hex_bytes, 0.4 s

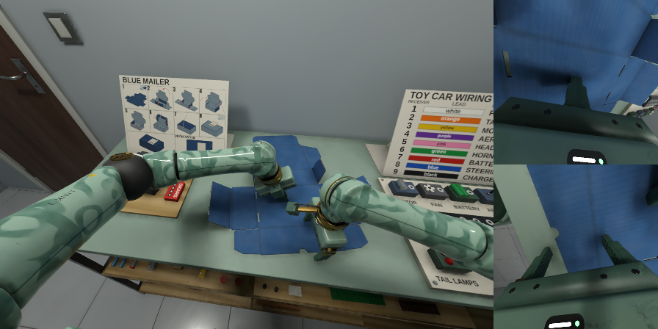R 183 497 208, -2 100 6, -5 -6 100, 95. L 125 504 340, 44 90 3, 89 -45 5, 0. Base. Head 8 46. Camera 1319, 0 72 70, 100 0 0

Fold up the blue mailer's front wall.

7F9804836800800800224800800800800800800FFF800800800800800
